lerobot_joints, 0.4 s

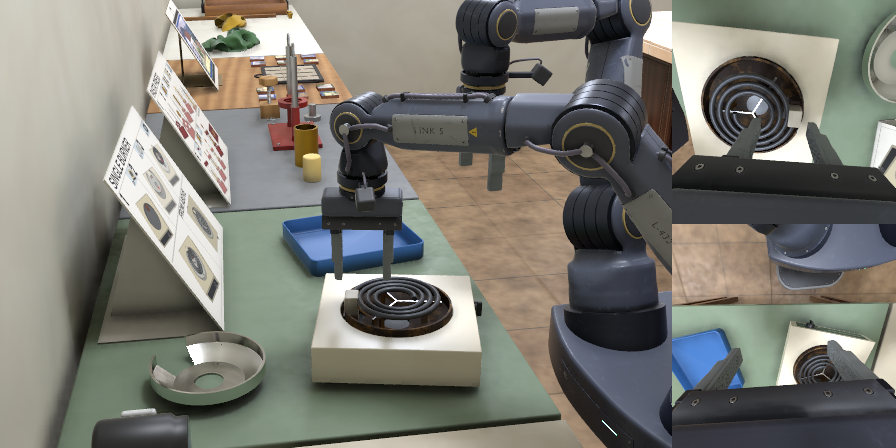R joints -22 -10 4 105 -17 94 26, 287 -203 236, 0 0 -100, 0 100 0, 110. L joints -43 55 -4 54 -12 84 116, 492 -121 128, 0 -1 -100, 96 -28 0, 58. Torso joints 433. Base. Camera 750 929 653, -19 -90 -39, -98 21 -2
{"right_j1.pos": -21.7, "right_j2.pos": -10.1, "right_j3.pos": 3.9, "right_j4.pos": 105.0, "right_j5.pos": -17.4, "right_j6.pos": 93.9, "right_j7.pos": 25.6, "right_grip.pos": 100, "left_j1.pos": -42.8, "left_j2.pos": 54.7, "left_j3.pos": -4.1, "left_j4.pos": 54.0, "left_j5.pos": -11.6, "left_j6.pos": 84.3, "left_j7.pos": 116.1, "left_grip.pos": 53, "t1.pos": 433.0, "forward.pos": 0.0, "left.pos": 0.0, "turn_left.pos": 0.0}

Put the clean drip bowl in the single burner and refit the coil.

{"right_j1.pos": -21.7, "right_j2.pos": -10.1, "right_j3.pos": 3.9, "right_j4.pos": 105.0, "right_j5.pos": -17.4, "right_j6.pos": 93.9, "right_j7.pos": 25.6, "right_grip.pos": 100, "left_j1.pos": -42.0, "left_j2.pos": 55.9, "left_j3.pos": -4.5, "left_j4.pos": 58.9, "left_j5.pos": -11.6, "left_j6.pos": 78.3, "left_j7.pos": 116.4, "left_grip.pos": 53, "t1.pos": 433.0, "forward.pos": 0.0, "left.pos": 0.1, "turn_left.pos": 0.0}
